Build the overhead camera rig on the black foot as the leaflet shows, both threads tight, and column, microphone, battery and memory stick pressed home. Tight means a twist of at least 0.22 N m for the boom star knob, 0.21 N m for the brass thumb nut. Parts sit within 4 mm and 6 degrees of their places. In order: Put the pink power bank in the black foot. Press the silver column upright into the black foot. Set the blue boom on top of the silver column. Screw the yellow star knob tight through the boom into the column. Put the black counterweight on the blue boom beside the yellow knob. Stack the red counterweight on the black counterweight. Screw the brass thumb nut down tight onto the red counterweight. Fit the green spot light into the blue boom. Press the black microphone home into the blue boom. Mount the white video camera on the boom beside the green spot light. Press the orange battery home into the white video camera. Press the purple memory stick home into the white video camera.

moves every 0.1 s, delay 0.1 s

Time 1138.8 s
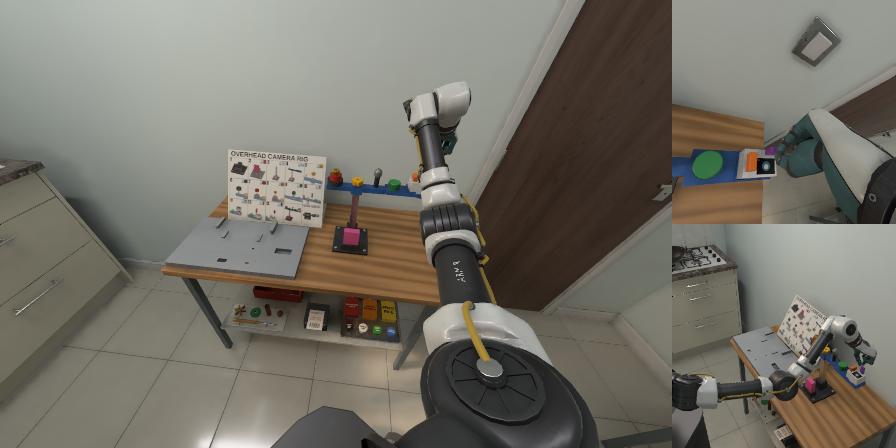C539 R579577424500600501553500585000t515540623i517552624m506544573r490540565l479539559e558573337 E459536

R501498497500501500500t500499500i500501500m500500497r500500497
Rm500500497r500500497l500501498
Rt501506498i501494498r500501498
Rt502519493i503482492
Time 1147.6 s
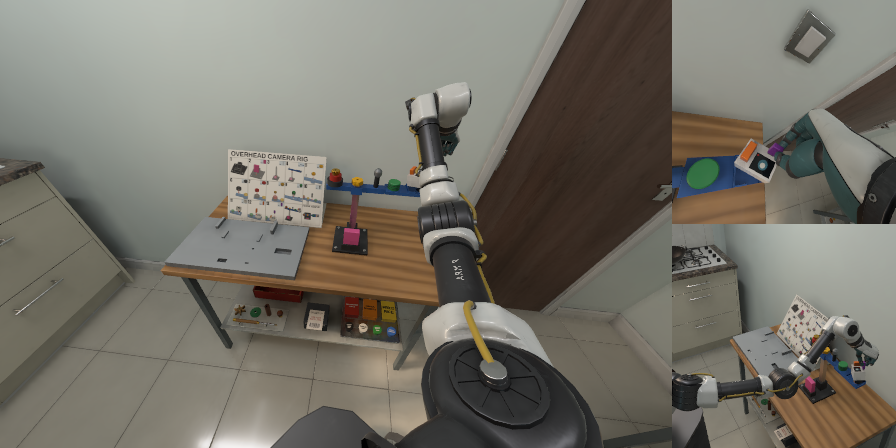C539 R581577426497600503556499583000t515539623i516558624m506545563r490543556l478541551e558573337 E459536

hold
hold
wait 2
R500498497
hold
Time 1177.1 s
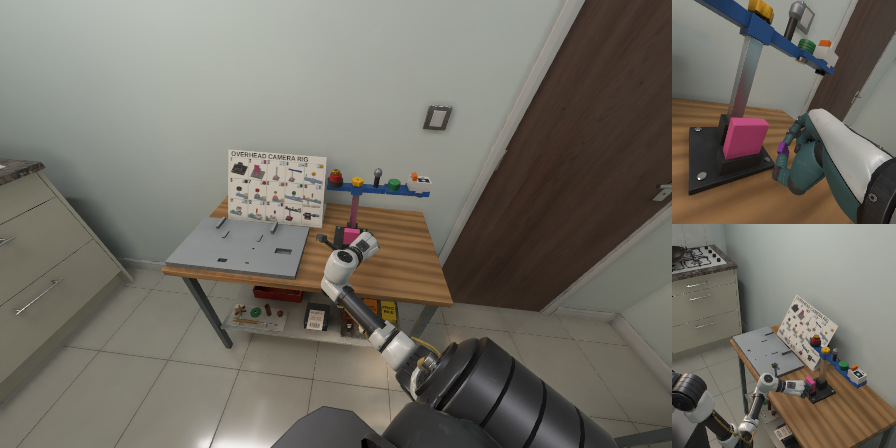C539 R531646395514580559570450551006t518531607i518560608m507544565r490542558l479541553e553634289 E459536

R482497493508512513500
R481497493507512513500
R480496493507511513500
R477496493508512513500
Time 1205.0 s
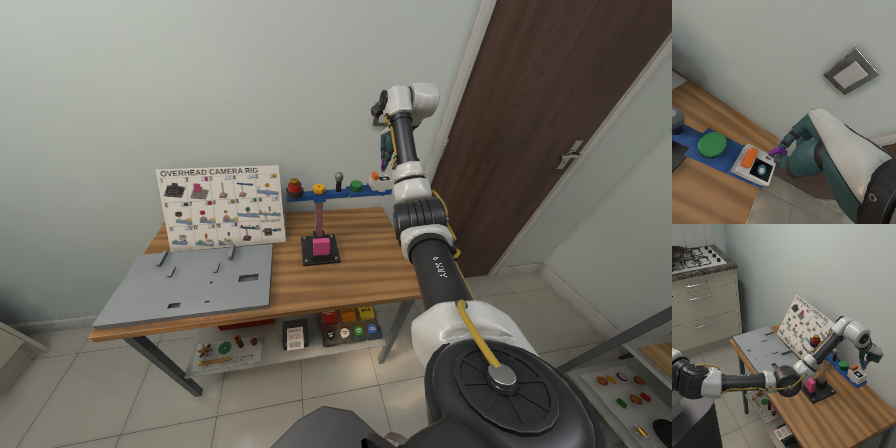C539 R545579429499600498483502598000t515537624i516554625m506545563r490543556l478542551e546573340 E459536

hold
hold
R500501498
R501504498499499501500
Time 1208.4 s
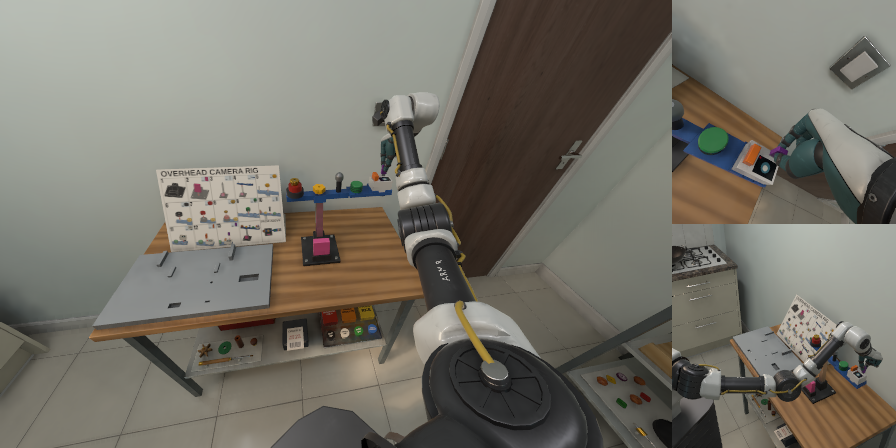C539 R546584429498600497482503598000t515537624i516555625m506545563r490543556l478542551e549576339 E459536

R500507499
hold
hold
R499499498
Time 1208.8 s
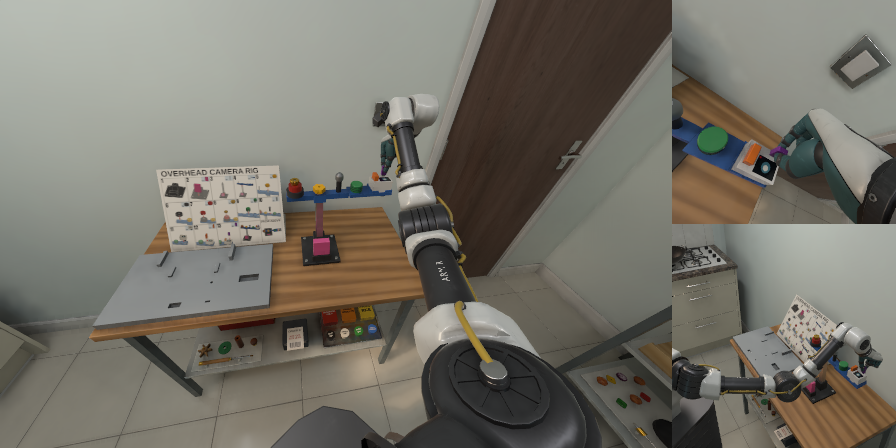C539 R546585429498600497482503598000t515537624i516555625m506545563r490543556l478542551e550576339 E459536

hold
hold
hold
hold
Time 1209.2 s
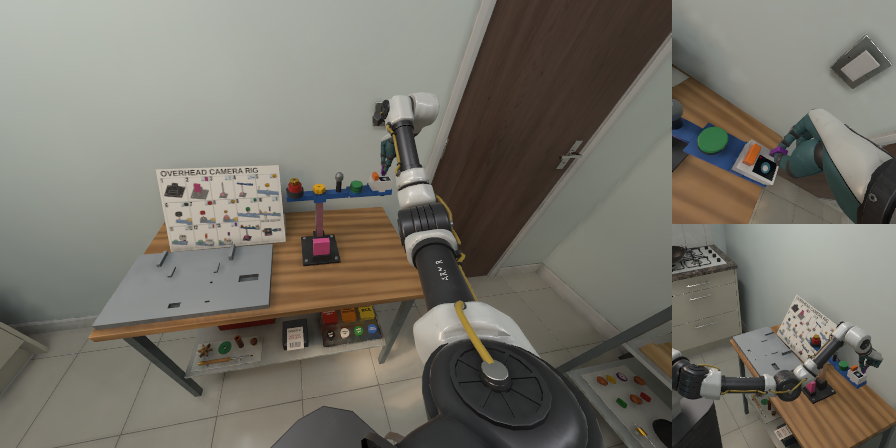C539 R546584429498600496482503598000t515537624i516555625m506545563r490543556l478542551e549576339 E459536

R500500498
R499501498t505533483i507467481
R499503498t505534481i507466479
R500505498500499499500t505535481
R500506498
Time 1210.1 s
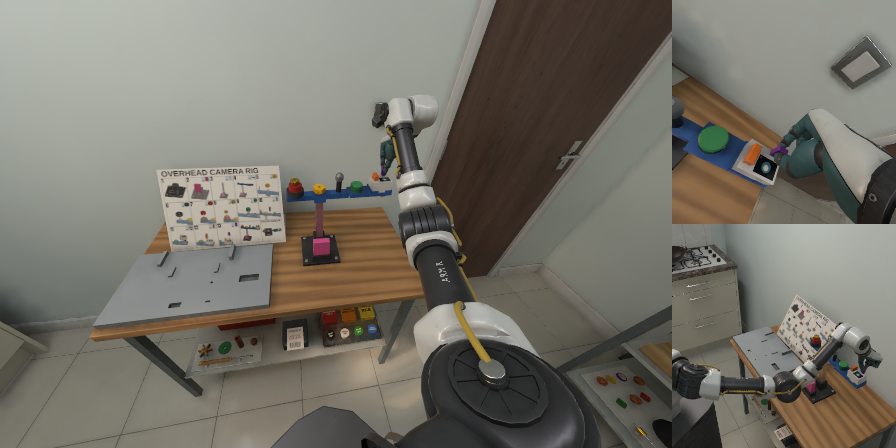C539 R546585429498600497481502598000t515538623i517555625m506545563r490543556l478542551e550577339 E459536

R500514499
R499516499
R499516499
hold
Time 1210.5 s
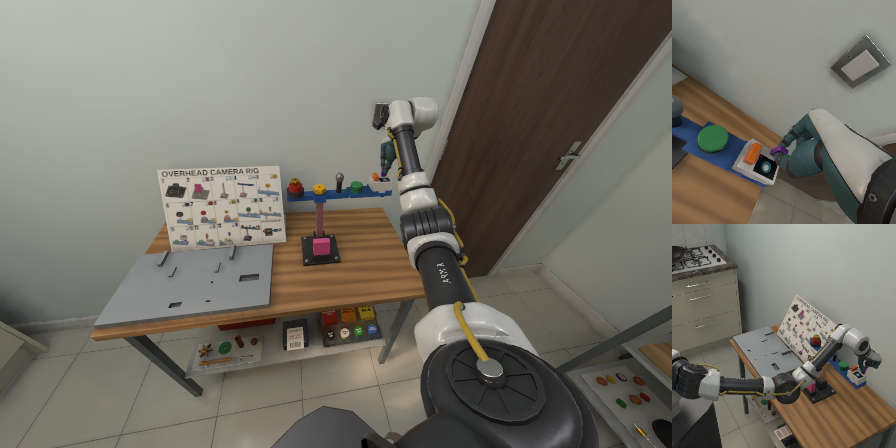C539 R546586430498600498482501598000t515538623i517555625m506545563r490543556l478542551e551578339 E459536

R499512500
hold
hold
R499509499
R499506498
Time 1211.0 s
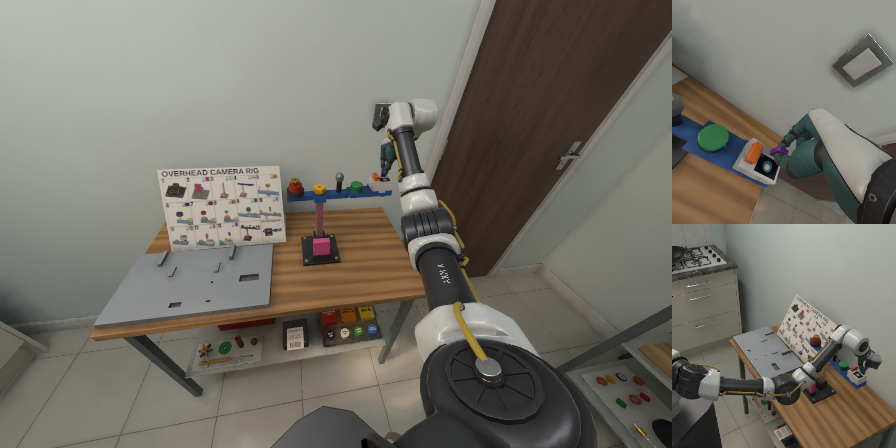C539 R546586430498600498482502598000t515538623i517555625m506545563r490543556l478542551e552578339 E459536

R499504498
R499501498
hold
R499502497
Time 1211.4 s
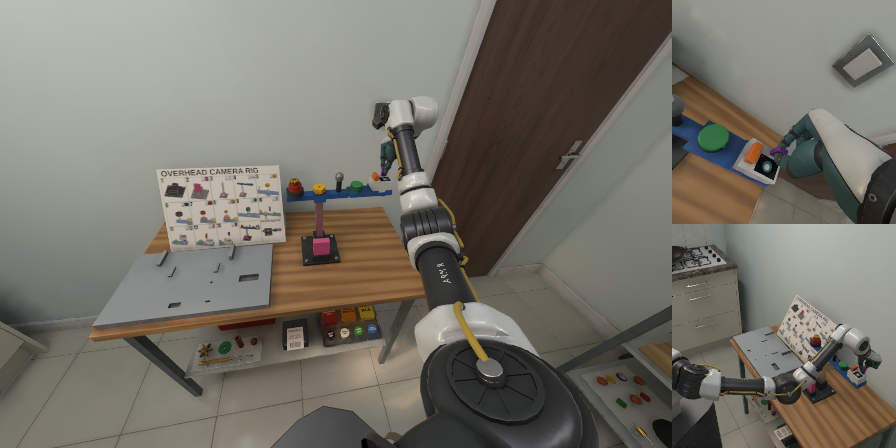C539 R546586429498600497482503598000t515538623i517555625m506545563r490543556l478542551e551578338 E459536

hold
hold
R500498498500500500500
hold
hold
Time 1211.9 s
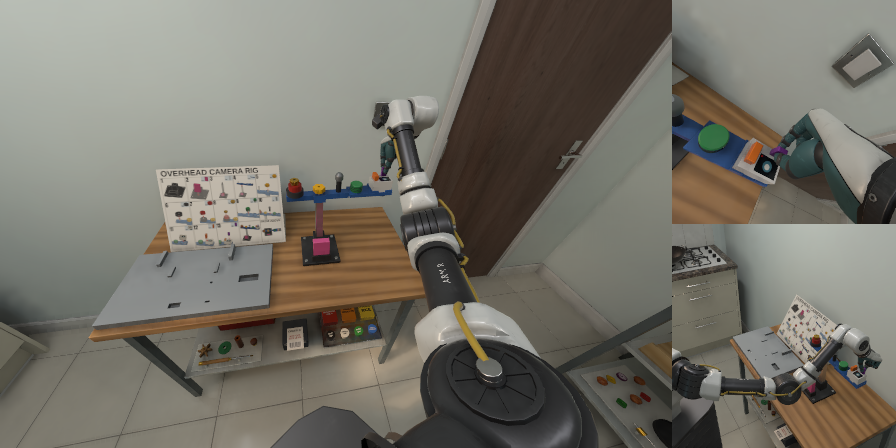C539 R546586428498600497482503598000t515538623i517555625m506545563r490543556l478542551e551578338 E459536

hold
hold
R500498498
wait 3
Rt503527488i505473486
Rt501510497i502490496
Rt500499500i500501500
Rt500497500i499503500
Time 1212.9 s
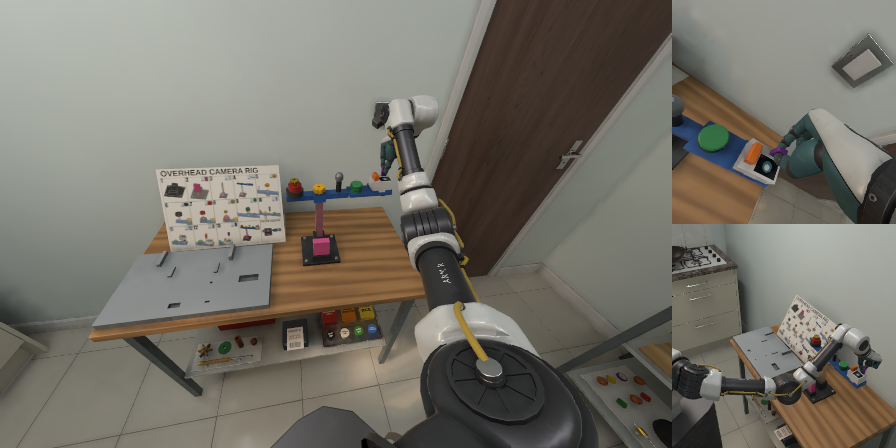C539 R546585428498600497482503598000t515537624i517555625m506545563r490543556l478542551e551578338 E459536

Rt500495500i499504500
Rt500490500i499511500m500499505r500498504l501498502
Rt500492500i499510500m500499504l500499503
Ri499506500m500499507r500498507l501498506
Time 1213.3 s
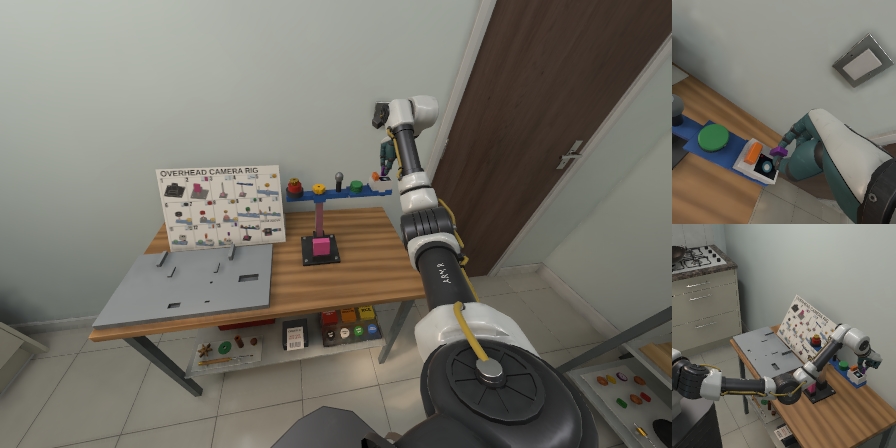C539 R546586428498600497482503598007t515531624i516561625m507545564r490542557l478541552e551578338 E459536

Rt500499500m500500504r500500504l500499504
Rm500501504r500500502l500500503
Rm500500502r500500502l500500502
Rm500500502
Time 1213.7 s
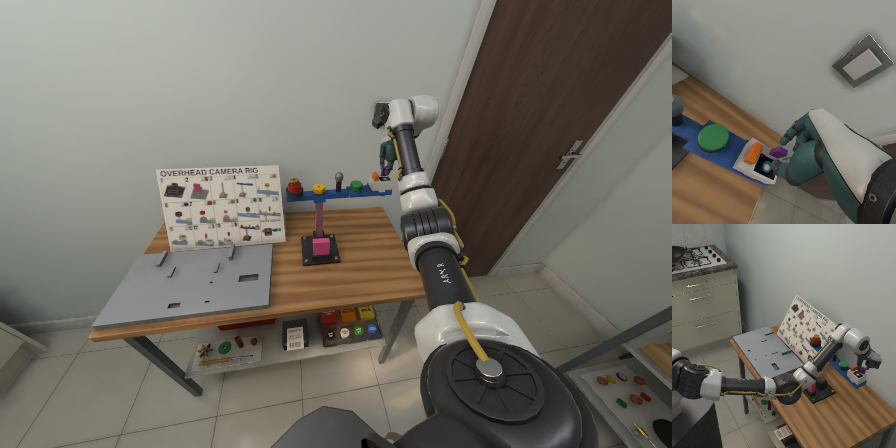C539 R546586428498600497482503598015t515526624i515567625m507544571r490541563l478540557e551578338 E459536

Rm500500502r500500502
Rm500500502r500500502l501500501
hold
R500497498t500494501i500506500
R499493497t500489501i500511500
R499489497499500500500t500490500i500510500
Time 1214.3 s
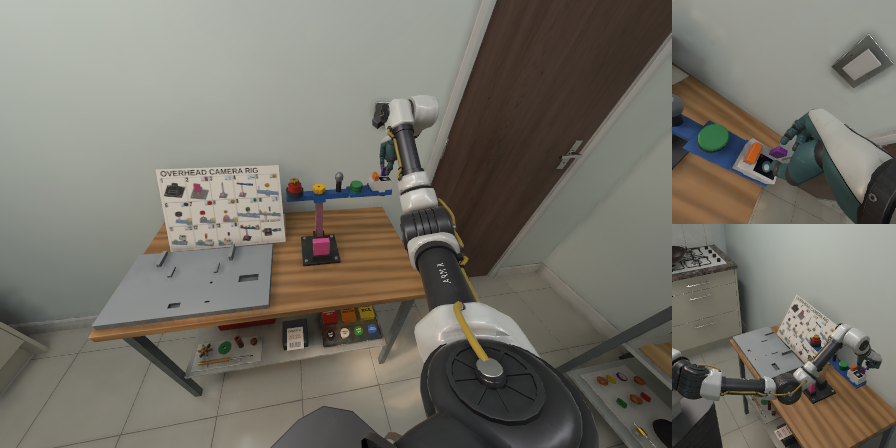C539 R546585428498600497482503598019t515523625i515571626m507544574r490541566l479539559e551578338 E459536

R499483498
R498478498501498500500m500500501
R488477495503494500500
R478479493506490500500
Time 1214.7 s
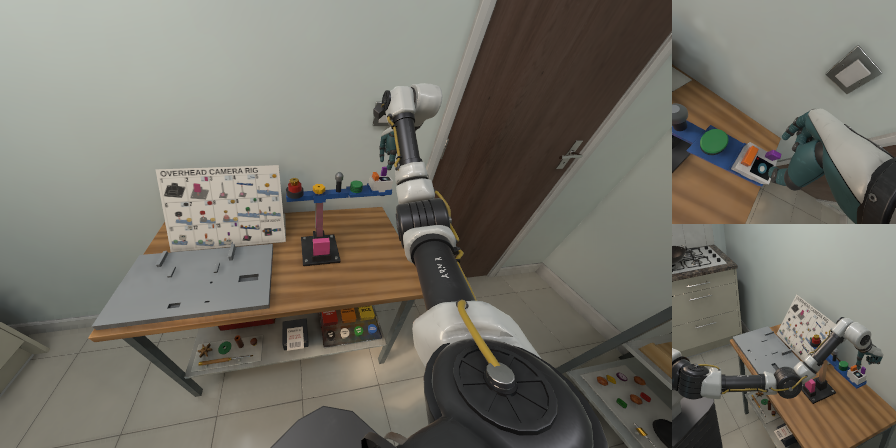C539 R545578428498600497480503598031t515515624i515579626m507544574r490541566l479539559e548573339 E459536

R466485490507487500500
R458491487507485499500
R452495485505483499500
R450497484503482499500
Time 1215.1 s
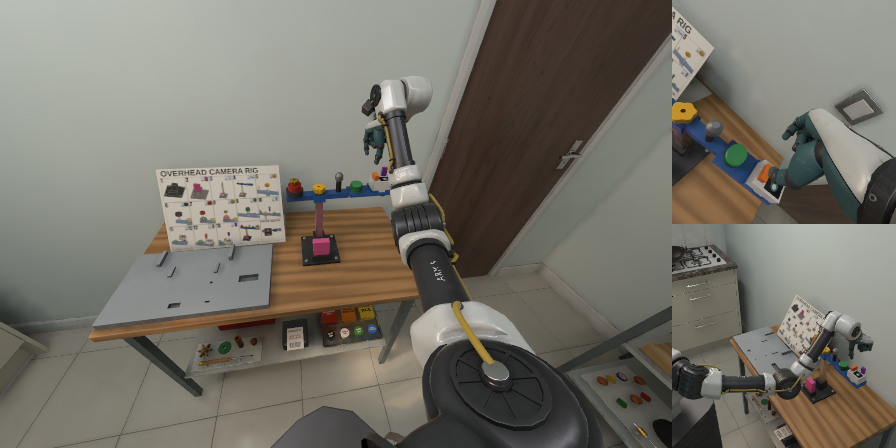C539 R530573424499600506461494592031t515515624i515579626m507544574r490541566l479539559e546577339 E459536

R450500483502482498500
R451504482501482498500
R452508482500482499500
R454513483499483499500
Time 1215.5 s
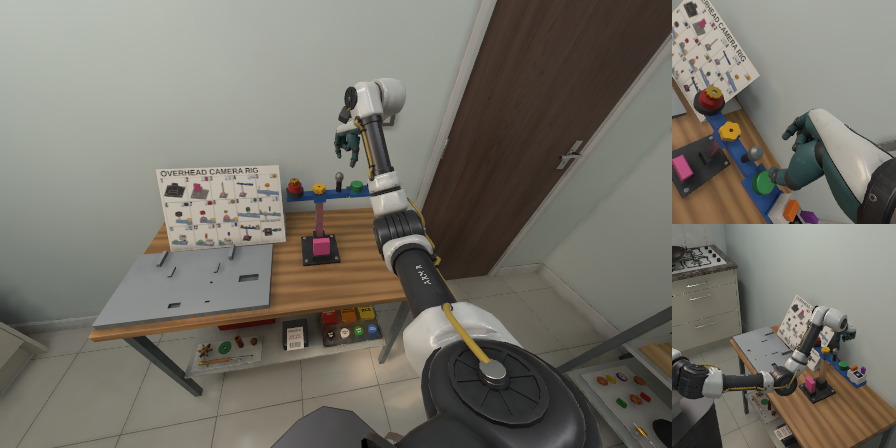C539 R512574419500600509440493580031t515515624i515579626m507544574r490541566l479539559e537581339 E459536

R459521486497483499500
R466527488495483499500
R479529492495486499500
R489528495495489499500
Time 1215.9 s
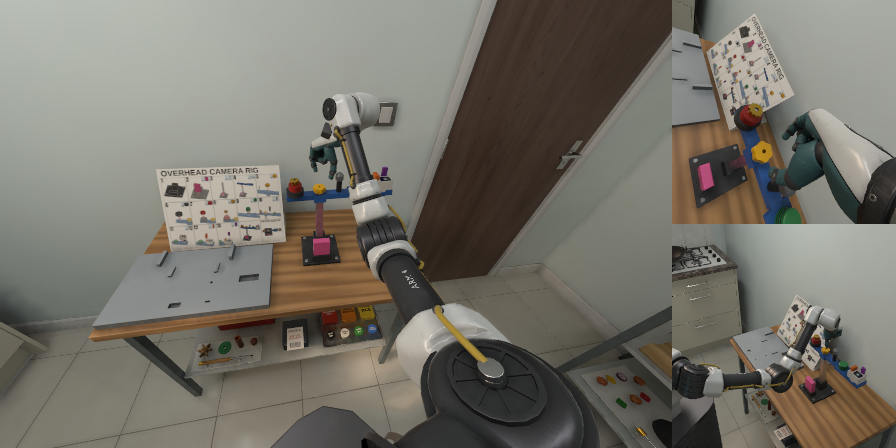C539 R493585412500600504420498560031t515515624i515579626m507544574r490541566l479539559e529585337 E459536

R496524497497493500500
R499519498
R500514498
R500510498
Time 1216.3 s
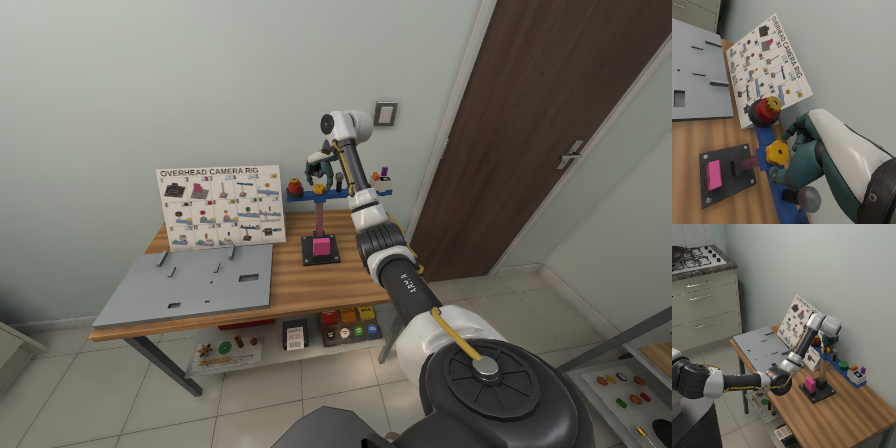C539 R491595412500600500416500554031t515515624i515579626m507544574r490541566l479539559e529589336 E459536

R500505498
hold
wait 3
R501498499
hold
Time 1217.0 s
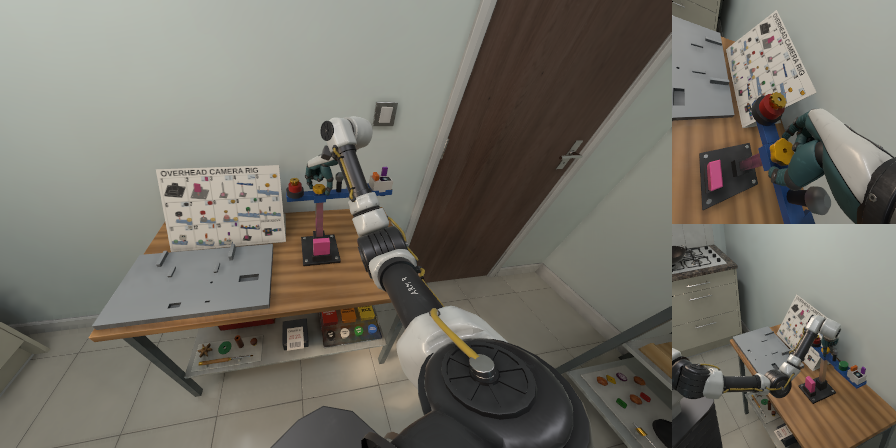C539 R491598412500600500416500554031t515515624i515579626m507544574r490541566l479539559e530591335 E459536

hold
R500497499
hold
hold
R499497498500501500500
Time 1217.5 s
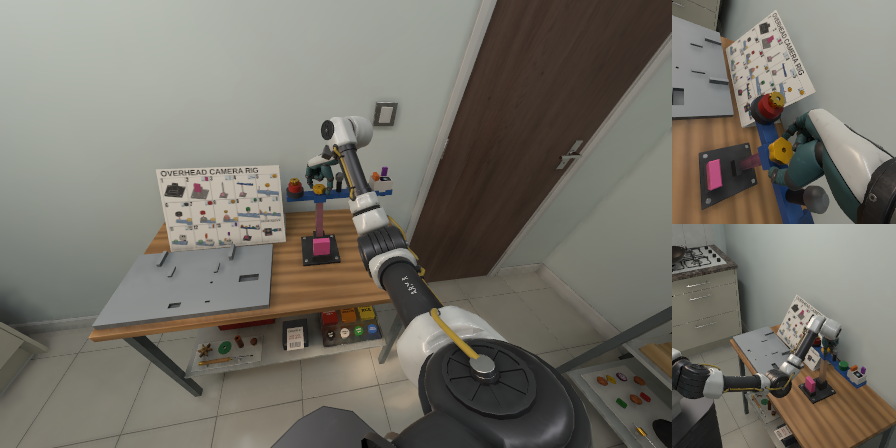C539 R492598412500600500416500554031t515515624i515579626m507544574r490541566l479539559e530590335 E459536

R499495498
R500495499500501500500
R500497499
hold
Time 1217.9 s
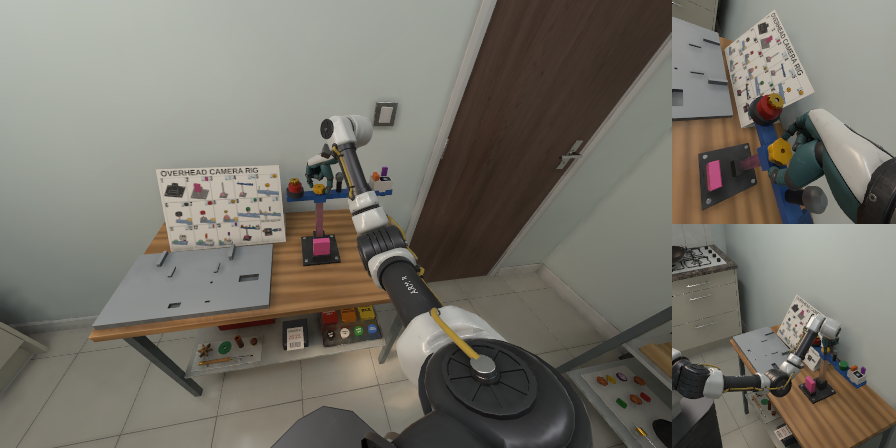C539 R492597412500600500416500555031t515515624i515579626m507544574r490541566l479539559e530590336 E459536

hold
Rt500505500i500495500
hold
Rt500505500i500495500
Rt500504500i500494500
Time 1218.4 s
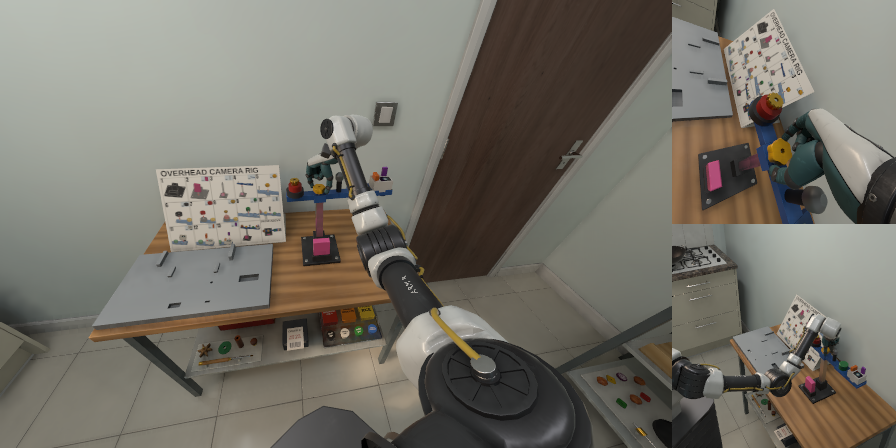C539 R492597412500600500417500555026t515518624i515575626m507544574r490541566l479539559e530590336 E459536

R500498498t500504500i500494500
Rt501510499i501489498m500500499
Rt503534489i505467487m500500497r500500498l500500498
Rt507552473i510450471r500500497
R500498498500501500500t508556466i511447464m500500497r500500497l500500497
R500497497500505500500t508557465i513445463m500500497r500500497
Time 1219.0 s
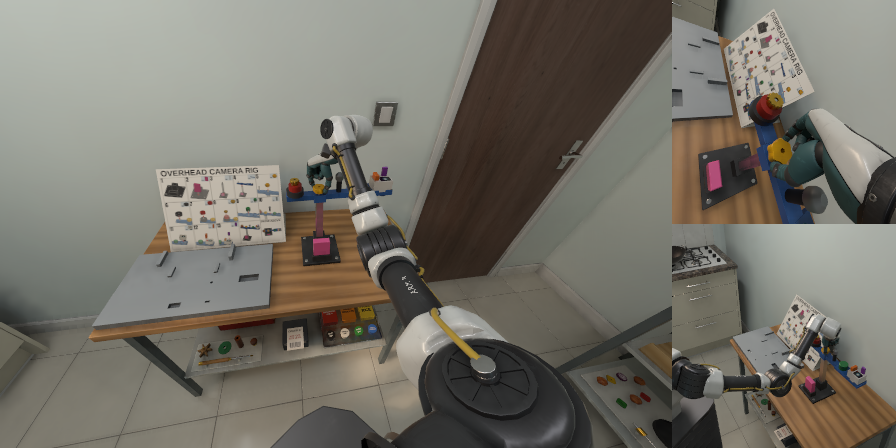C539 R492597412500600500417500555019t516524624i514571625m507544572r490541564l479540558e530590335 E459536

R499497497501510500500t507554467i513443463m500500497r500500497l501501498
R497496498501513500500t507551469i512440462m500500497r500500497l501501498
R497496499501514501500i513439462m500500497r500500497l500501498
R497496500501514501500
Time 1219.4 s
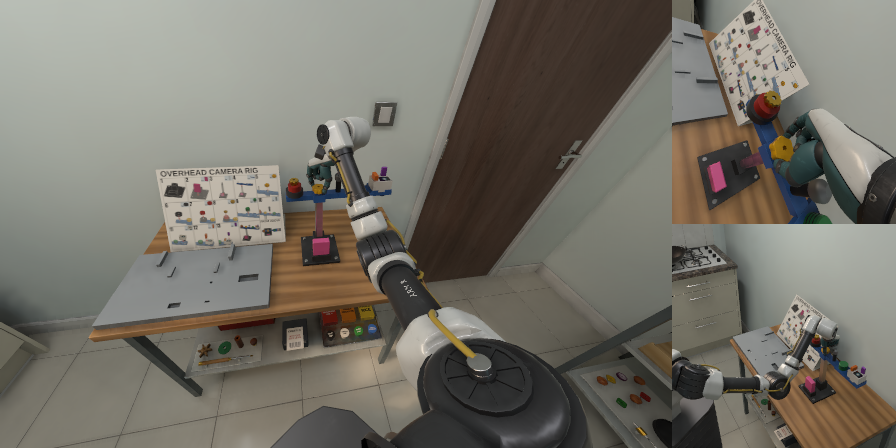C539 R492597411501600499425501567016t512528623i515575624m507544568r490541560l479540555e530593335 E459536

R497496500501514500500m500500497r500501497l500500498
R498496500500509500500
Rt516550469i511440463m500501497l500501498
hold
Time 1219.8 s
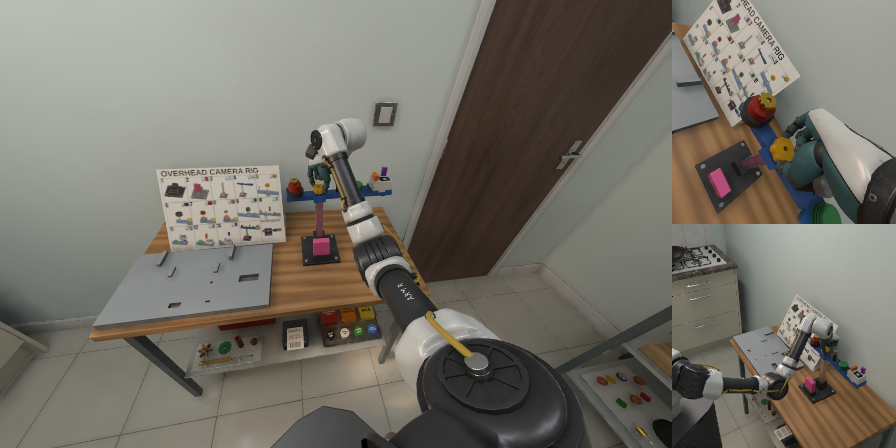C539 R492597411500600499436501577016t507529622i516575623m507544564r490541557l479541552e528595333 E459536

Rr499501499l500501499
R498496500501502500500
R497496500501507500500
R497496500501512500500t517550469r500501500
R497496500501514500500
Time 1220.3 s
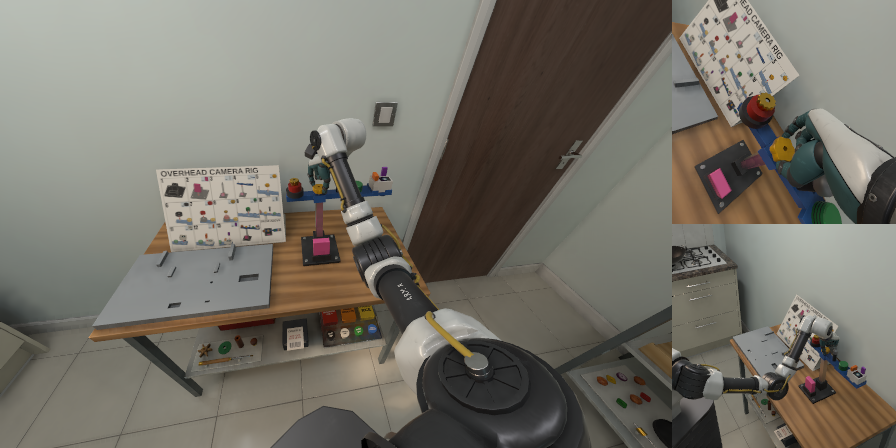C539 R491597411500600499439501579016t507529622i517575623m507545563r490542556l478542551e528596333 E459536

R498496500501515500500t520550468i511441464
R498496500501515500500
R498496500501515500500
R498496500501510500500t522550467
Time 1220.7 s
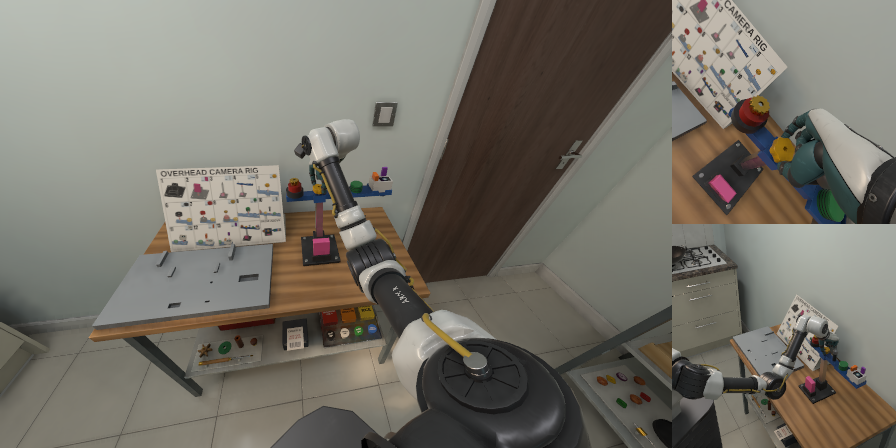C539 R491598411500600499455501589015t506529622i517574623m507545563r490543556l478542551e524598332 E459536

hold
hold
R498496500500508500500
R498496500500513500500t523551466i512442465
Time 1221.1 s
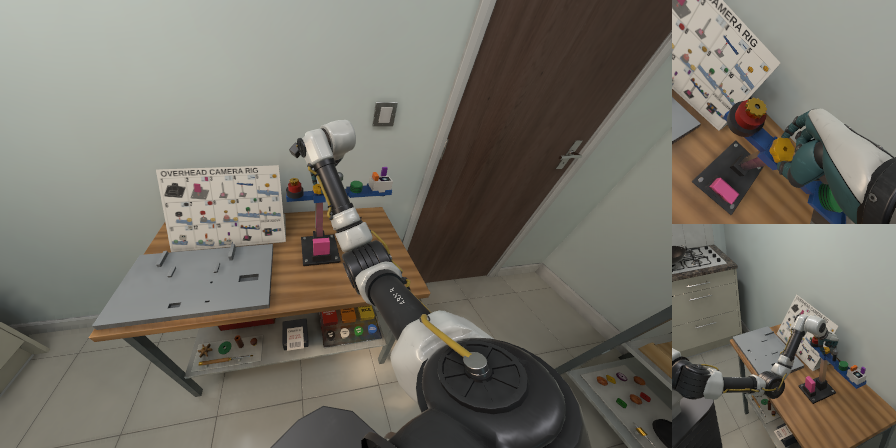C539 R491598411500600500462500592016t506529622i517574623m507545563r490543556l478542551e523598331 E459536

R498496500501511501500
hold
hold
R500498499500500500500
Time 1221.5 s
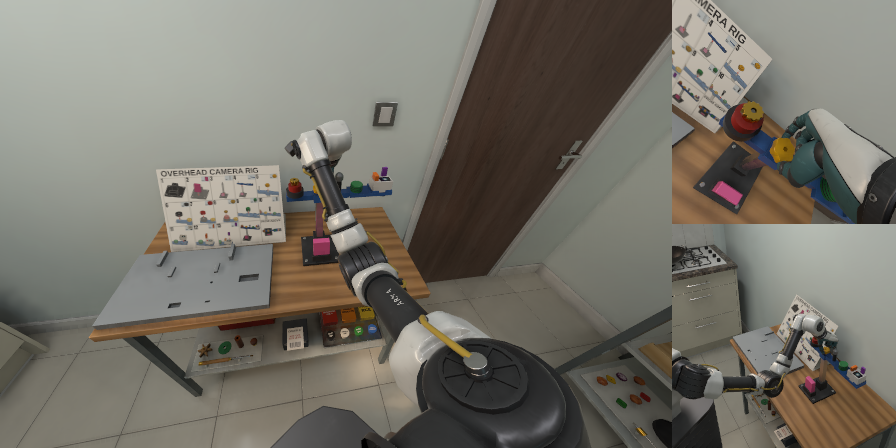C539 R491597411500600500472500596016t506529622i516574623m507545563r490543556l478542551e520599331 E459536

hold
hold
hold
R500498499500500500500
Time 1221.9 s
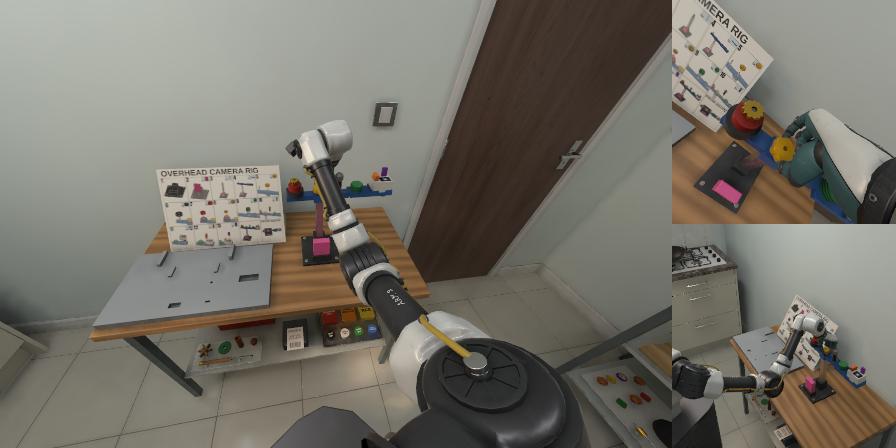C539 R491598411500600499471501596016t508529622i516575623m507545563r490543556l478542551e521599331 E459536

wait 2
R499498499
Rt521549468i513441466
Rt512526490i504466490
Rt499500500i500500501
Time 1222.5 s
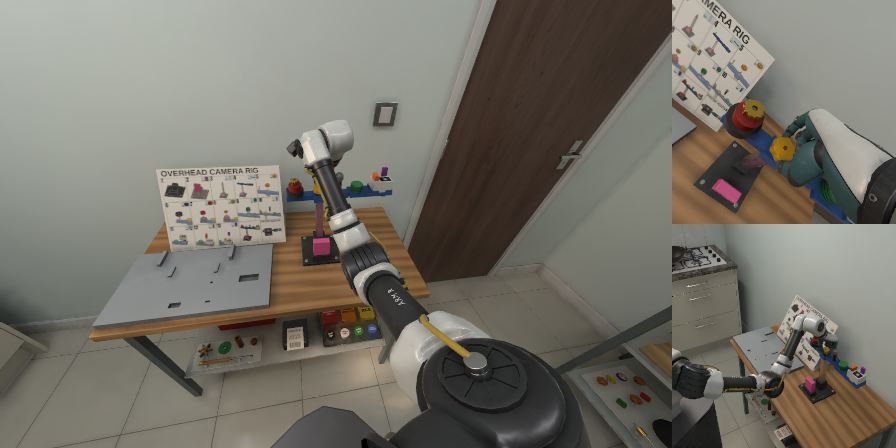C539 R491598411500600499469501595016t509529622i516576623m507545563r490543556l478542551e522598331 E459536

Rt499498500i498503500
Rt500497499i498506499
Rt504487500i499509500m500499503r500499502l500499502
Rt507485501i499507501m500499506r500497504
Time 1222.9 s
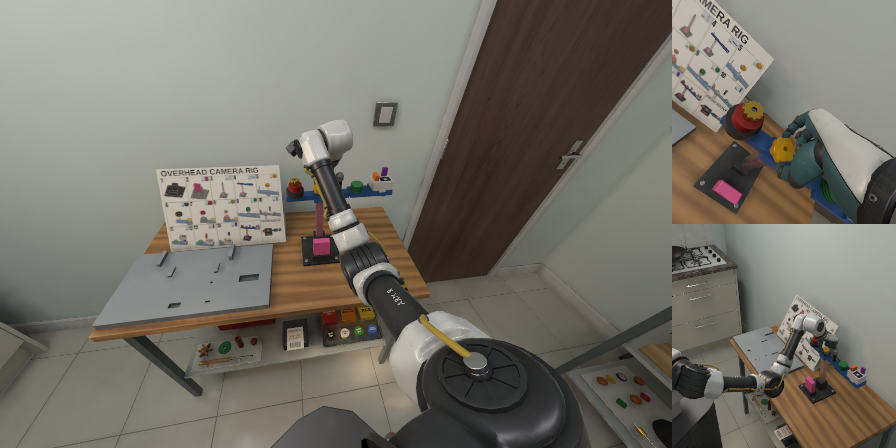C539 R491598411500600499470501596023t508525622i517580623m507545563r490543556l478542551e521598330 E459536

Rt505491502i498501502m500500506r500498506l501498505
Rt503498501i499495501m499500506r500499503l500499504
Rt502502501i500494501m499500505r500500502l500500503
Ri500496500m500500504r500500502l500500502
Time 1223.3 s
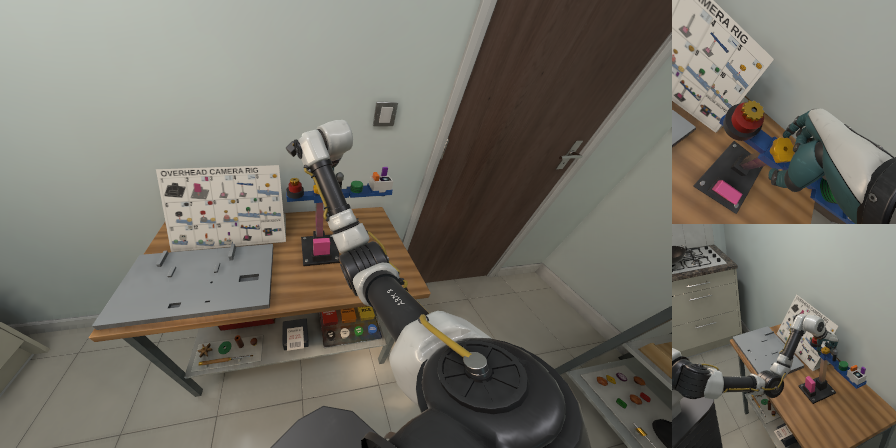C539 R491598411500600499471501596034t514513624i515581625m506544571r490540562l478540556e521599330 E459536

Rr500499503
Rm500500501r500500502l501500501
Rt500499500i500502500r500500502l501500501
R499493499501502500500t500488500i500513500
R499485500501504500500l500499501
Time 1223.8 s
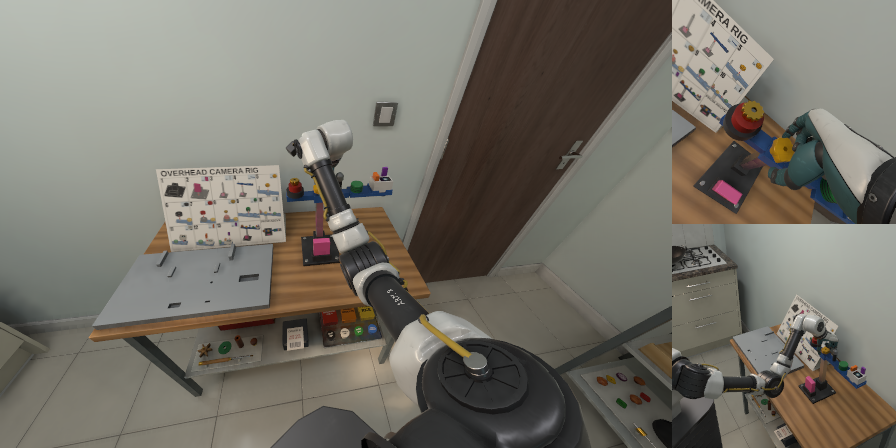C539 R491598411500600499471501596032t515515624i515578625m506544574r490540564l479540558e521599330 E459536

R499479500501503500500
R500477499502501500500
R505475499506500501500
R513471501510500503500
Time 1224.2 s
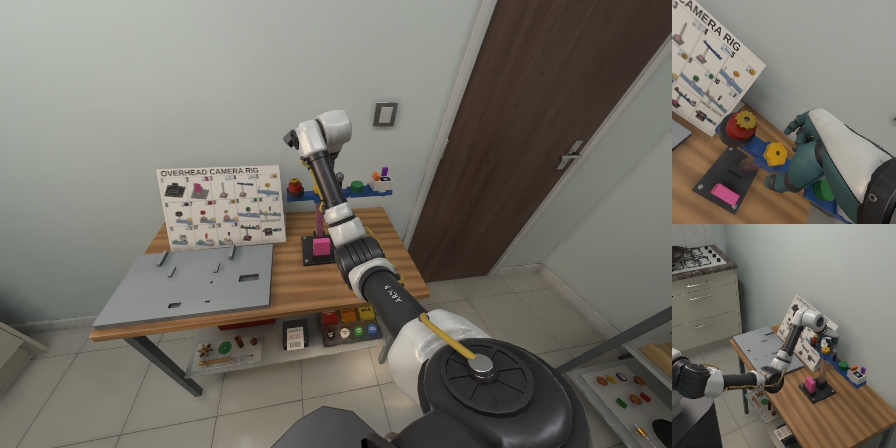C539 R491591412500600501474499597050t515503625i515591625m506544574r490540566l478539559e518595332 E459536

R526472505513501505500
R538476508514501506500
R545482510510501505500
R549488511503501505500
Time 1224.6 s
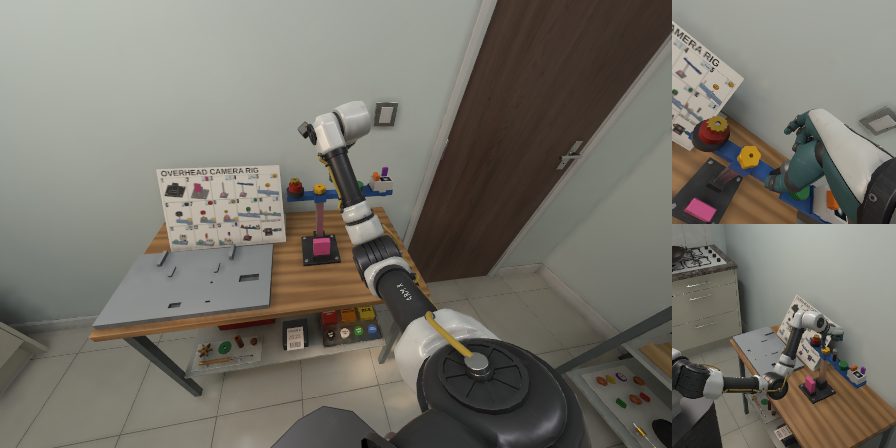C539 R501580415494598518476481595050t515502624i515591625m506544574r490540566l478539559e532596333 E459536

R550494511498500505500
R551499511496500505500
R551503510495501505500
R550506508494501505500
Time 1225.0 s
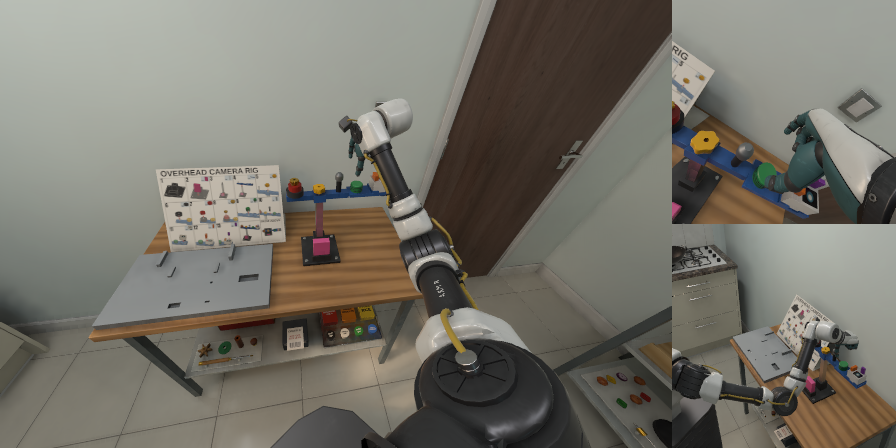C539 R521578420487598518478479595050t515502624i515591625m506544574r490540566l478539559e557589333 E459536

R546509507490501504500
R541511506486501503500
R533514504483501502500
R528517502483501501500
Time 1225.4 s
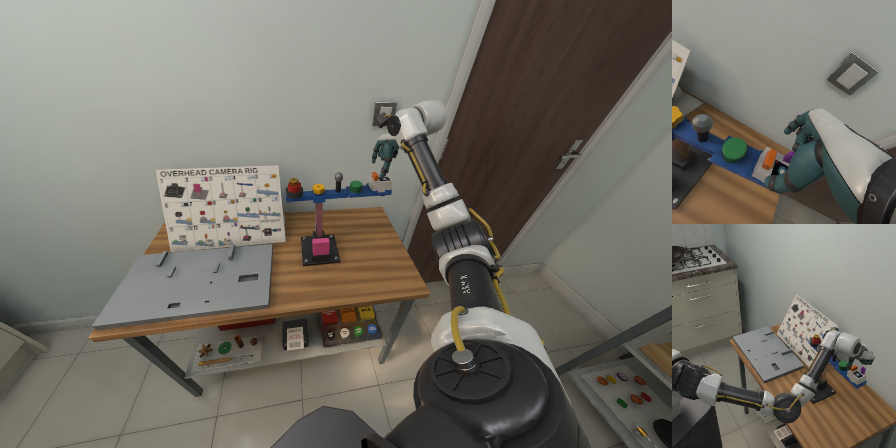C539 R541582424481598504481492598050t515502624i515591625m506544574r490540566l478539559e567581332 E459536

R520520500485500501500
R512522498488500501500
R505520497493500500500
R501518497
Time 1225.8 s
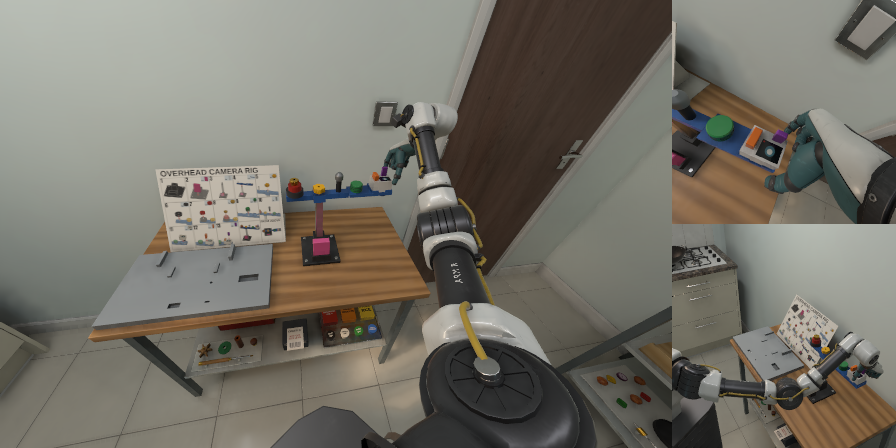C539 R550591424478596482481514597050t515502624i515591625m506544574r490540566l478539559e558575336 E459536

R500515497
R500512497
R500507497
R500502498
